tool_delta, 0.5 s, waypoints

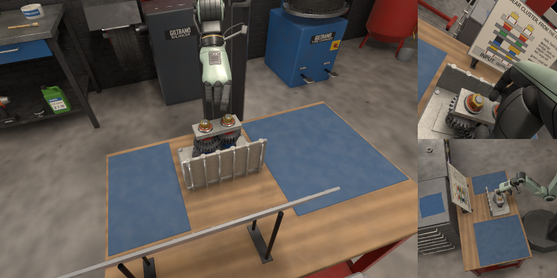R 16 446 612, 0 100 1, 4 1 -100, 32, tips 21 21 133, 21 92 136, 8 52 89, -13 49 80. Base. Camera 666, -4 70 71, 100 6 0

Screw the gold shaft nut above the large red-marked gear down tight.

R505517499500499460494t501505496i501495494m500500501r500499500 B500500500
